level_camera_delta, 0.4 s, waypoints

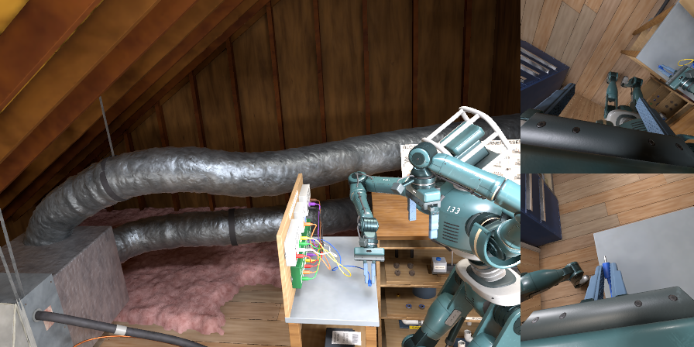R 309 954 1427, -13 82 -56, -97 0 23, 13. L 399 590 1133, 0 100 0, -14 0 99, 110. Base. Camera 1038, -4 32 95, 99 11 0

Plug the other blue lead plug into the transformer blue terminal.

R485441594499550499487 L500500500
